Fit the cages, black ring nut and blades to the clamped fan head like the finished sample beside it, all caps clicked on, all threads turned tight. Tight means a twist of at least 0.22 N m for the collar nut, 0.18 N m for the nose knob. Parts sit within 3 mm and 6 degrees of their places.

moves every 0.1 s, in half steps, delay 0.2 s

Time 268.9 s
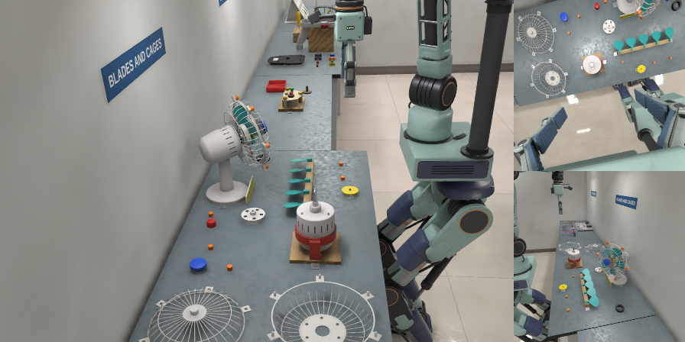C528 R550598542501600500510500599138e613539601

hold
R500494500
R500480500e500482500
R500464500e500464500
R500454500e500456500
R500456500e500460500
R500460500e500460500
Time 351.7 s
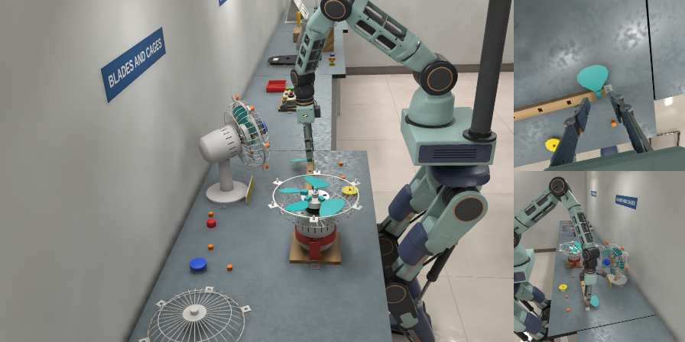C528 R536697666507600499514500599045e555559618

R501528497
R502526499500500500465
R500514500
R500504500
hold
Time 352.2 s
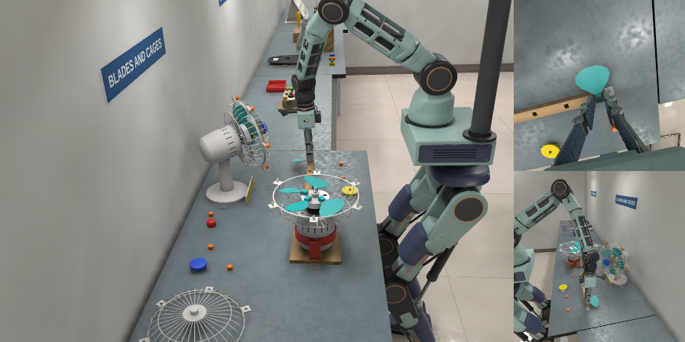C528 R536703666506600499513500599012e553561620

hold
R500496500500500507500
R502486499501500513500
R502468499
R499456494501502502500
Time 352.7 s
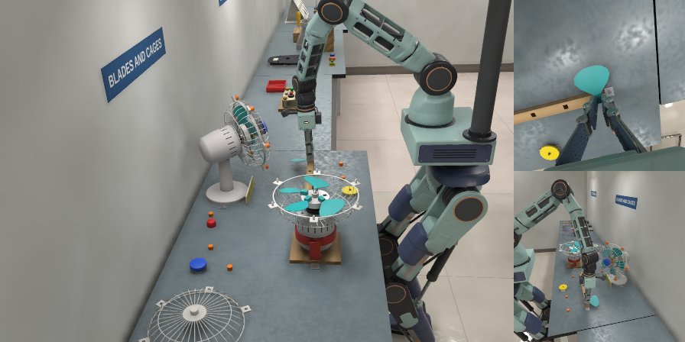C528 R536702666503600500513500599011e556558623

R495450475500516500500
R491446454500532500500e521472430
R485438427500552500500
R478432404499568498500
R476428391499576498500
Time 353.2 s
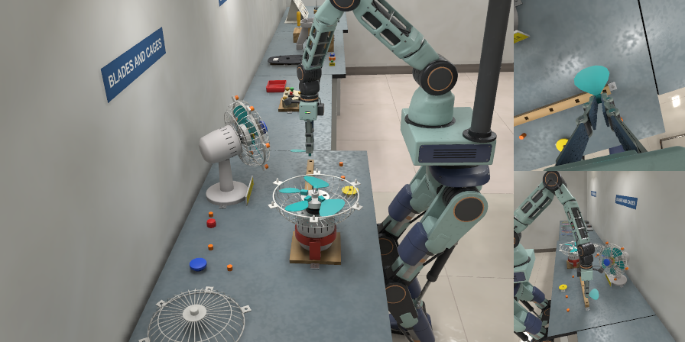C528 R535689659499600500530500596011e563549609

R477430393500576500500
R477428393500576500500e563484398
R477428393499576498500e562492403
R477430390499576498500e562498412
R478432388500578500500e564506416
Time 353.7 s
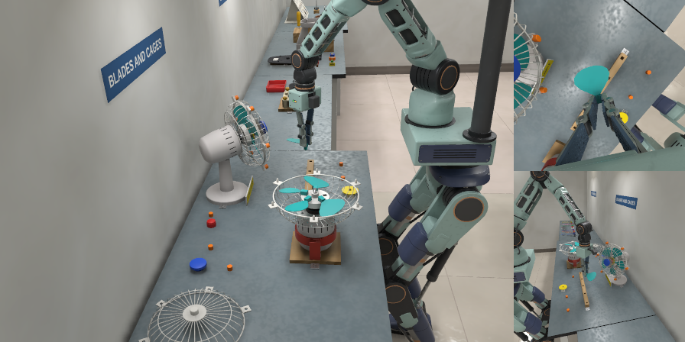C528 R529670630499600500584500554011e579543580

R485444384500580500500e562514417
R491454378498580501500e559524419
R500468374498580501500
R508482372500580500500
R514494369500580500500
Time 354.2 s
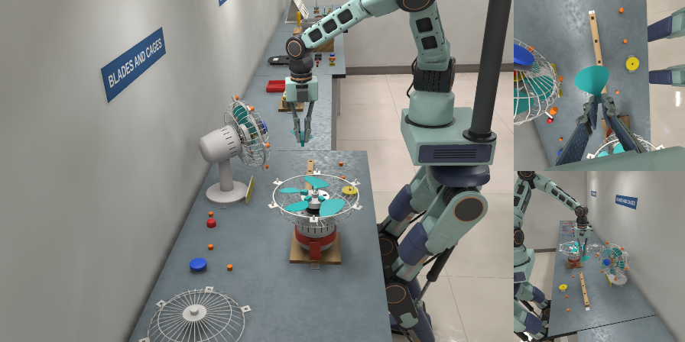C528 R525654598500600500598500482011e597548558

R519504371498578501500
R523508370498578501500e560558432
R523510373498576501500e555560440
R523512373498576501500e552558451
R523512382498570501500e544554460
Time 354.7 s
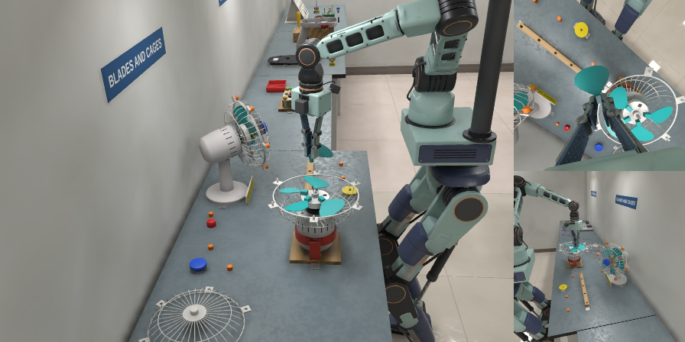C528 R531653563500600501561501421011e614562538

R518524415497550499500e528544472
R510534450497532499500
R502526480
hold
hold
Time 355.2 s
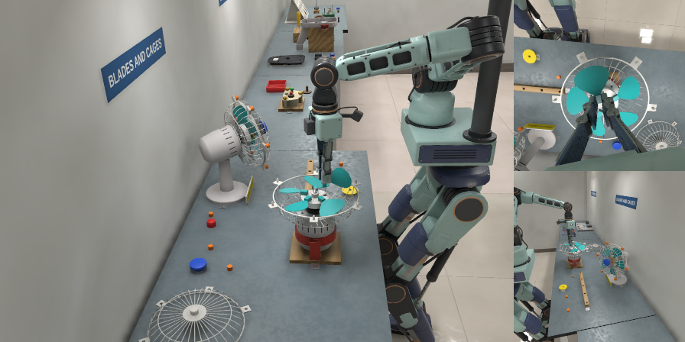C528 R535659539500600501518501402011e621573531

hold
R499508498501502502500
R499518498
R499522498
R500522500498500501500
